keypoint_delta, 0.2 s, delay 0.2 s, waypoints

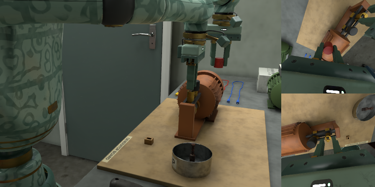R 154 209 782, 0 100 1, -38 1 -93, 26. L 260 161 887, -1 100 0, -100 -1 7, 29. Base. Camera 383, 0 29 96, 100 -1 0

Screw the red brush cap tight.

R491471482501499498501499498 L493501493528500498470499502 B500500500
